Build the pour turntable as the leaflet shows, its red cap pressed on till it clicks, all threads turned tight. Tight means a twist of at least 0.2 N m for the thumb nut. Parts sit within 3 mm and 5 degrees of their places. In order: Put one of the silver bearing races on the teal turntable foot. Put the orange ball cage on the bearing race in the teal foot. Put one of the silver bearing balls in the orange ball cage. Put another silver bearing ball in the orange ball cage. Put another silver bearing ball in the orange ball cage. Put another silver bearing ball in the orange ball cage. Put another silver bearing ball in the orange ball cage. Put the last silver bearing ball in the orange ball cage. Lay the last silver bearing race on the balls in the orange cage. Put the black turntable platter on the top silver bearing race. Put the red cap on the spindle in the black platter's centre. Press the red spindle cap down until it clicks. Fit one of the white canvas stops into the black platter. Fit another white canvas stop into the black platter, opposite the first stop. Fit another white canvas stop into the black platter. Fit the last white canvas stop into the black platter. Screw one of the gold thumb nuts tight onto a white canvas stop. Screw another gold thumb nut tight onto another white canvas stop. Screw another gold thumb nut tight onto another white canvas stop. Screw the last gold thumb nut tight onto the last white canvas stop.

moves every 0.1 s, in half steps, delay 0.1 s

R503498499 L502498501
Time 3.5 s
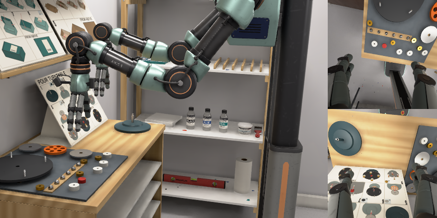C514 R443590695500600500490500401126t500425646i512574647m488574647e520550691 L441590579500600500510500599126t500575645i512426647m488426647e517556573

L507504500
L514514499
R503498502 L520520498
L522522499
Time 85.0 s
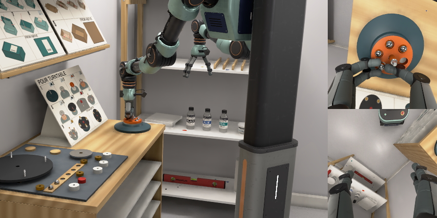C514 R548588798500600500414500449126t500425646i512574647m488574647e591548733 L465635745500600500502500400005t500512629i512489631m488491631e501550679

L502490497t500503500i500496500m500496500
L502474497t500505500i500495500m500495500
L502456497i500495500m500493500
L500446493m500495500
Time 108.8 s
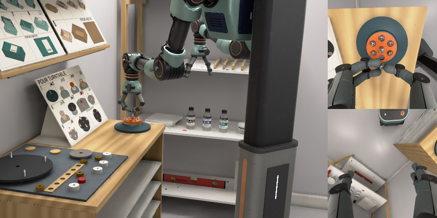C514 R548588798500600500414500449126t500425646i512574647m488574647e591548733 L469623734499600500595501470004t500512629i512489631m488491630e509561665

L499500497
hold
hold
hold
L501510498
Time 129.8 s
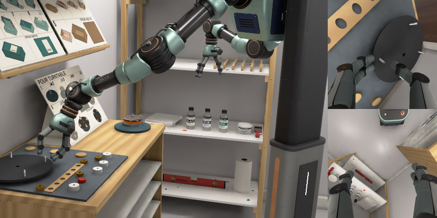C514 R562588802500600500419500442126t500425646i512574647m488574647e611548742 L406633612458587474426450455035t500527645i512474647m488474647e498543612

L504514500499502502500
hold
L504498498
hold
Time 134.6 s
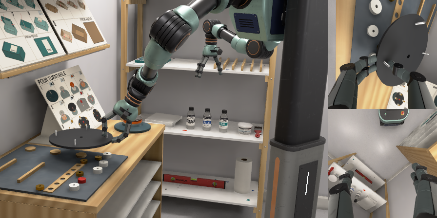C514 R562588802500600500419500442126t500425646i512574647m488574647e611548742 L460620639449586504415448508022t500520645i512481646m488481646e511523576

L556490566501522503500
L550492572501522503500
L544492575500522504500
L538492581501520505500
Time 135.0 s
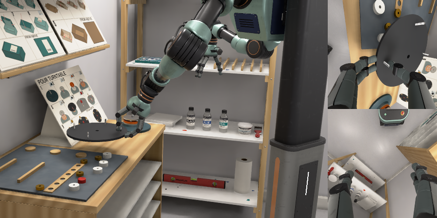C514 R562588802500600500419500442126t500425646i512574647m488574647e611548742 L470620653450586511417449522022t500520645i512481646m488481646e524538578

L535494582502520504500
L530494583502518504500
L527496584502518504500
L526496585502518504500
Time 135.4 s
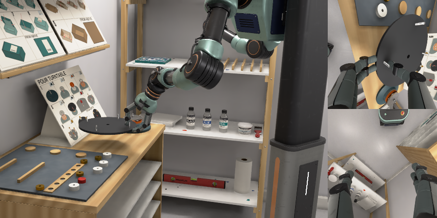C514 R562588803500600500419500442126t500425646i512574647m488574647e611548742 L475620671452586518421448532022t500520645i512481646m488481646e538553590

L529496585502520504500
L527494586502518504500
L529496585502516504500
L527496584502514504500
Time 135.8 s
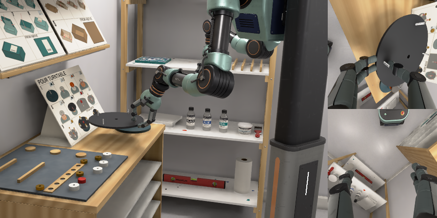C514 R562588803500600500419500442126t500425646i512574647m488574647e611548742 L481620689454586525425448542022t500520645i512481646m488481646e549564607

L526496581502512504500
L526496581502512504500
L527496579502510504500
L526496581502510504500
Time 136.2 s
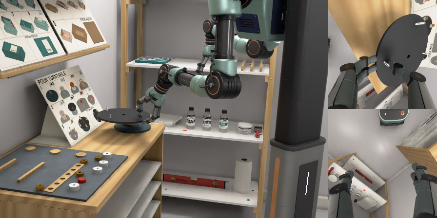C514 R562588803500600500419500442126t500425646i512574647m488574647e611548742 L486620706456585528429448548022t500520645i512481646m488481646e557568624

L524496580503510502500
L522498569503510502500
L520496556502508504500
L514496539
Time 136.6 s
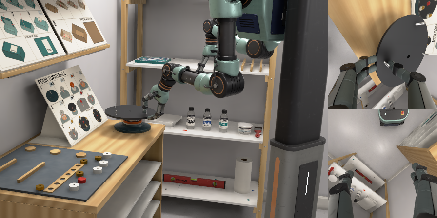C514 R562588803500600500419500442126t500425646i512574647m488574647e611548742 L490621721458585531433448553022t500520645i512481646m488481646e561569638

L511494525503502502500
L505496510503502502500
hold
hold
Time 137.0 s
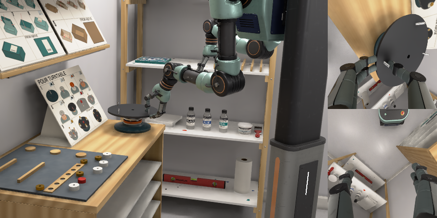C514 R563588803500600500419500442126t500425646i512574647m488574647e611548742 L491621725459585532433448553022t500520645i512481646m488481646e562568641

L502494497
hold
L502502497
L500508496502500501500
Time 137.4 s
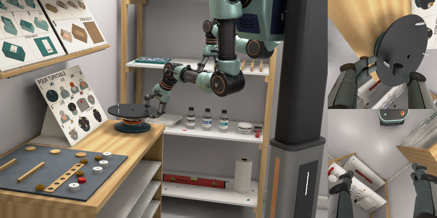C514 R563588803500600500419500442126t500425646i512574647m488574647e611548742 L491621725459585532433448553022t500520645i512481646m488481646e562568641

L500512496
L500510496
L502506497
hold
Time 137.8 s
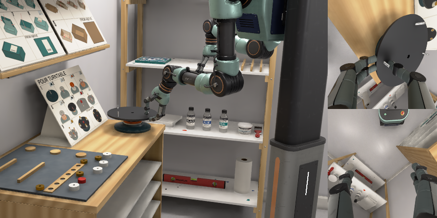C514 R562588803500600500419500442126t500425646i512574647m488574647e611548742 L490624724460586532433449554022t500520645i512481646m488481646e561568641

hold
hold
hold
hold
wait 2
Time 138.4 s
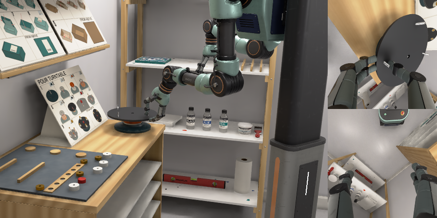C514 R562588803500600500419500442126t500425646i512574647m488574647e611548742 L491624724460586532433449554022t500520645i512481646m488481646e561568641

L502496497
L504498498
L504500498
L503504499
L501506498
L501506498
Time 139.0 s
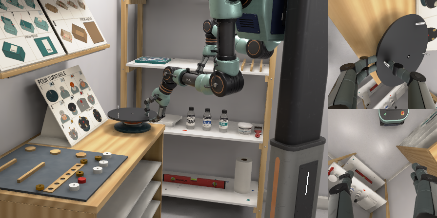C514 R563588803500600500419500442126t500425646i512574647m488574647e611548742 L491626724460586532433449554022t500520645i512481646m488481646e561568641

L501502498
hold
hold
hold
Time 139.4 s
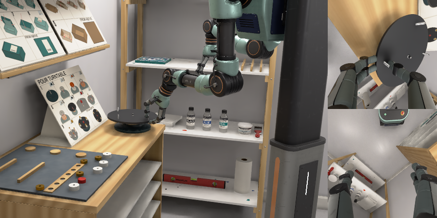C514 R562588803500600500419500442126t500425646i512574647m488574647e611548742 L491627724460586532433449553022t500520645i512481646m488481646e560568641

L502496497500500500500t500488495i500509497m500509497
Lt500499500i500501500m500501500
L501494498t500502500i500499500m500499500
L504490498t500503500i500498500m500498500
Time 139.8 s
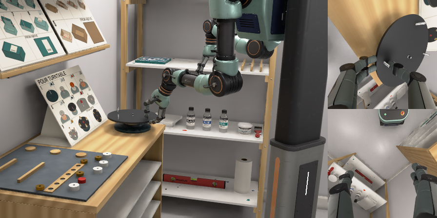C514 R563588803500600500419500442126t500425646i512574647m488574647e611548742 L491627724460586531432450554025t500522645i512480646m488480646e560569641

L504474498t500503500i500497500m500497500
L502460497
L498456492501498498500t500501500
L493460484501496498500t500501500
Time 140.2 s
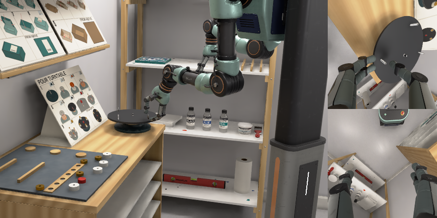C514 R563588803500600500419500442126t500425646i512574647m488574647e611548742 L491621724460586532433449553031t500525646i512477646m488477646e561568640

L477474461501492494500t500501500i500499500m500499500
L463490438502486489500i500499500m500499500
L447500417501482487500
L442504407502480485500i500499500
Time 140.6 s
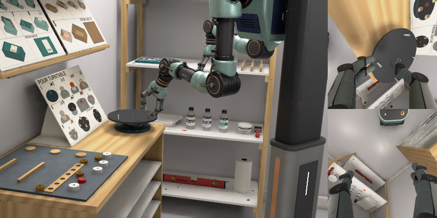C514 R563588803500600500419500442126t500425646i512574647m488574647e611548742 L485617715462588530426452548032t500526646i512476646m488476646e551569630

L439504403502478485500
L443504405502478485500
L441504404502478485500
L441508404501478487500
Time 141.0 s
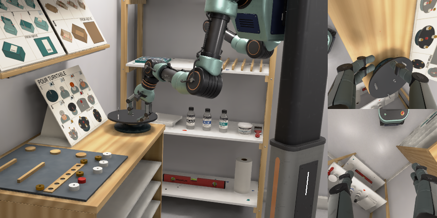C514 R562588802500600500419500442126t500425646i512574647m488574647e611548742 L473618695468591526415460535033t500526646i512475647m488475646e531561609

L442510407501478487500
L443510405501478487500
L441510404499478486500
L441512404498478487500
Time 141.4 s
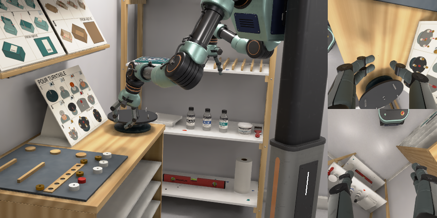C514 R562588803500600500419500442126t500425646i512574647m488574647e611548742 L460621675473594521407469520033t500526646i512475647m488475646e515547595

L443512408498478487500
L444510406500478488500
L443510405500476488500
L443510405497476489500
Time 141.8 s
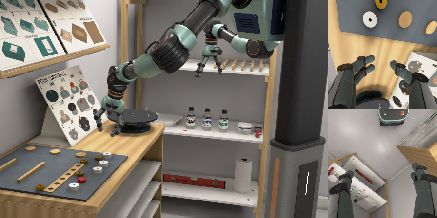C514 R562588803500600500419500442126t500425646i512574647m488574647e611548742 L448624656479596517403478505033t500526646i512475647m488475646e505534589

L443510405497476489500
L445510404497476489500
L453510400497476489500
L464510397497476489500
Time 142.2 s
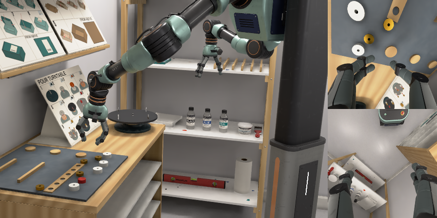C514 R562588802500600500419500442126t500425646i512574647m488574647e611548742 L436627636485598512402486488033t500526646i512475647m488475646e501529589

L477510391496474488500
L491508390495474490500
L506506389495474490500
L518506392495476490500
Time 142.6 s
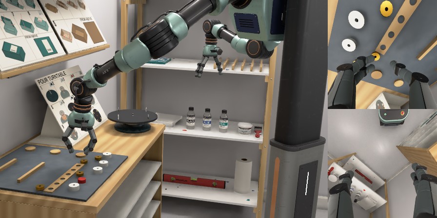C514 R562588802500600500419500442126t500425646i512574647m488574647e611548742 L431629614491599507405494470033t500526646i512475647m488475646e500526588

L528504391495476490500
L533502394493476491500
L533502403493478491500
L528502419494482494500
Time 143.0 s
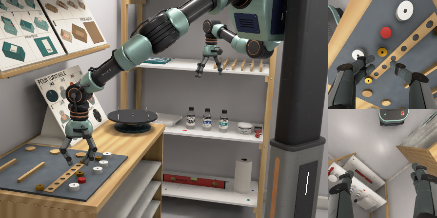C514 R562588802500600500419500442126t500425646i512574647m488574647e611548742 L436631591497600502411499454033t500526646i512475647m488475646e500522584

L518510446498488496500
L511514469498494499500
L508510491498498499500
hold
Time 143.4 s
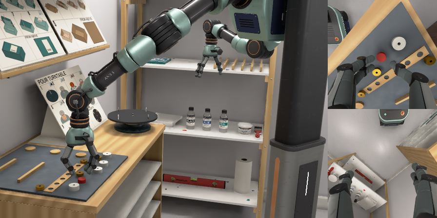C514 R562588802500600500419500442126t500425646i512574647m488574647e611548742 L439633581500600501415500448033t500526646i512475647m488475646e502525585

hold
hold
hold
L504510498
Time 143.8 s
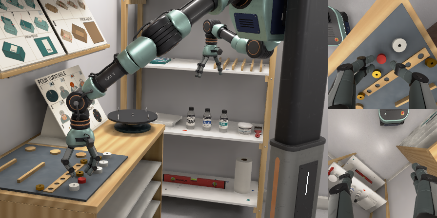C514 R562588803500600500419500442126t500425646i512574647m488574647e611548742 L440634581500600500415500448033t500526646i512475647m488475646e502525585

L504522498
L505524499
L504518500
L505512499
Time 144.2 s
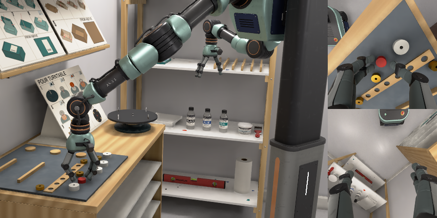C514 R562588803500600500419500442126t500425646i512574647m488574647e611548742 L440638581500600500415500448033t500526646i512475647m488475646e502531589

hold
hold
hold
Lt500496500i500504500m500504500
L504498500t500495500
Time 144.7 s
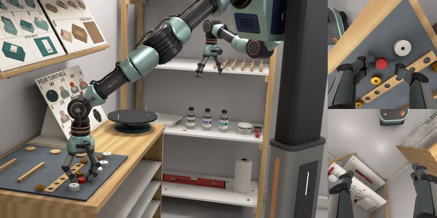C514 R562588803500600500419500442126t500425646i512574647m488574647e611548742 L440639581500600500415500448032t500525646i512475646m488476646e502531589

Li500505500m500505500
Lt500495500i500505500m500505500
Lt500495500i500505500m500505500
Lt500494500i500505500m500505500
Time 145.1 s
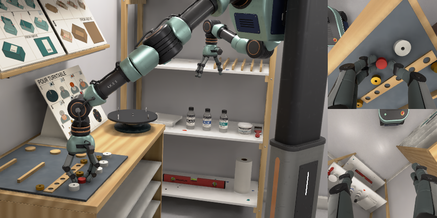C514 R562588802500600500419500442126t500425646i512574647m488574647e611548742 L440639581500600500415500448023t500521646i512481647m488482646e503531589

Lt500494499i500505500m500505500
Lt500498499i500505500m500501500
Lt500494498i500503499m500503499
Lt500484494i500509496m500510496
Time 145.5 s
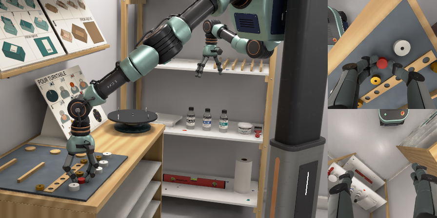C514 R562588802500600500419500442126t500425646i512574647m488574647e611548742 L440639581500600500415500448019t500520646i512484647m488484647e503531589

Lt500475489i500516493m500517493
Lt500473487i500518492m500519492
Lm500520491
Li500518492
Lt500476488
hold
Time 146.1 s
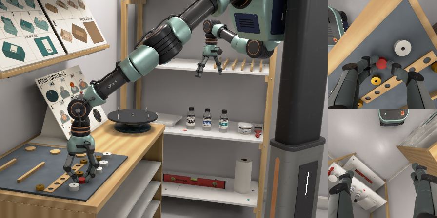C514 R562588802500600500419500442126t500425646i512574647m488574647e611548742 L440639581500600500415500448015t500517645i512485646m488484646e503531589

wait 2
L503494499
L503478499
L501460503
L498454515500496500500
L495462532500494500500
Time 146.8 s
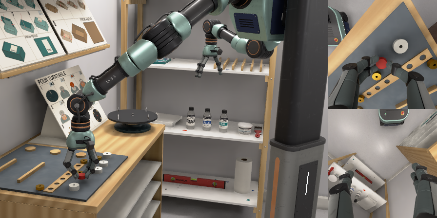C514 R562588802500600500419500442126t500425646i512574647m488574647e611548742 L440633582500600500415500447015t500517645i512485646m488484646e502524584

L485472561500490500500
L476482583500486500500
L469486603502482501500
L471486606500482500500
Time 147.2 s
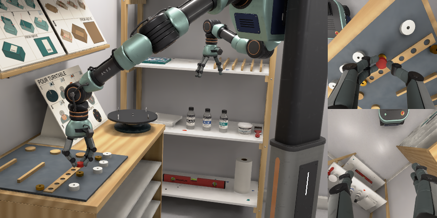C514 R562588803500600500418500442126t500425646i512574647m488574647e611548742 L435629598500600500421500439015t500517645i512485646m488484646e499524587

L477484608500482500500
L485484607500482500500
L495484609502480501500
L505484613502480501500
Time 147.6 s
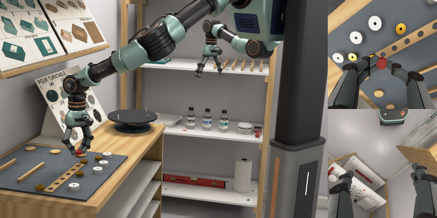C514 R562588803500600500419500442126t500425646i512574647m488574647e611548742 L431627621500600500429500429015t500517645i512485646m488484646e498532596

L515484611500480500500
L522484611500482500500
L531484607500482500500
L538482607500482500500
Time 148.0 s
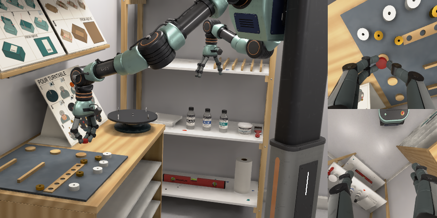C514 R562588803500600500419500442126t500425646i512574647m488574647e611548742 L434624644500600500440500420015t500517645i512485646m488484646e499539604

L542482605500482500500
L542484605502480501500
L542484605500480500500
L541484604500482500500
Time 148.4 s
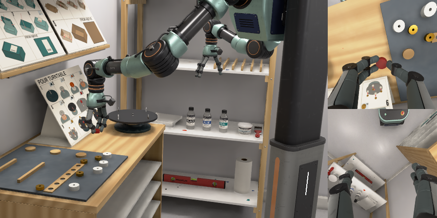C514 R562588802500600500419500442126t500425646i512574647m488574647e611548742 L442621665500600500451500413015t500517645i512485646m488484646e502547614

L539484605500482500500
L541484606500482500500
L541484604500482500500
L542484605500482500500
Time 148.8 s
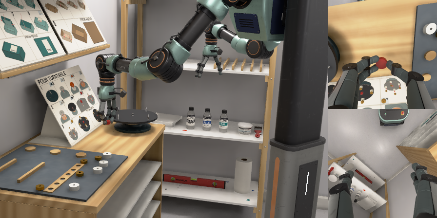C514 R562588803500600500419500442126t500425646i512574647m488574647e611548742 L450618687500600500463500407015t500517645i512485646m488484646e507554631

L542488605500482500500
L542490605500482500500
L542492605502482501500
L541494606502482501500
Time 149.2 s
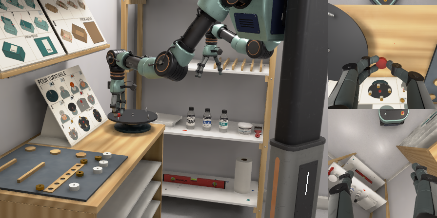C514 R562588803500600500419500442126t500425646i512574647m488574647e611548742 L458617709500600500476500403015t500517645i512485646m488484646e512556650

L539496603500482500500
L539496605500482500500
L539496598502482501500
L536496592502484501500
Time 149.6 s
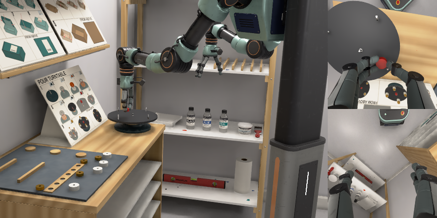C514 R562588803500600500419500442126t500425646i512574647m488574647e611548741 L466616731500600500488500401015t500517645i512485646m488484646e517552669

L526498562500490500500
L517498538500494500500
L509500512
L505498503502498501500
